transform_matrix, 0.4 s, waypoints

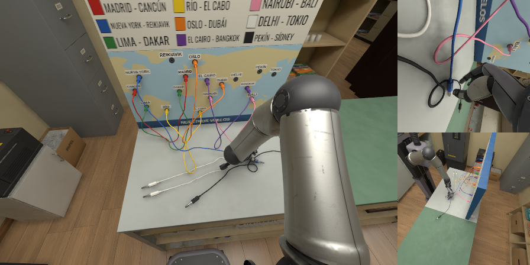R 469 -285 35, -17 -65 -74, 97 -25 0, 8, tips 13 24 104, 13 54 105, 5 36 62, -9 34 55. Base. Head -6 49. Camera 128 -10 610, 66 -6 -75, -10 -99 0
matrix: 0.181 0.969 -0.167 0.469 0.715 -0.246 -0.654 -0.285 -0.675 -0.001 -0.738 0.035; gripper: 0.008; thumb: 0.013 0.024 0.104; index: 0.013 0.054 0.105; middle: 0.005 0.036 0.062; ring: -0.009 0.034 0.055
base: 0.000 0.000 0.000
head: -0.100 0.850

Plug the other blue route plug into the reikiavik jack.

matrix: 0.179 0.970 -0.165 0.468 0.716 -0.243 -0.654 -0.286 -0.675 -0.001 -0.738 0.013; gripper: 0.010; thumb: 0.013 0.023 0.104; index: 0.013 0.055 0.105
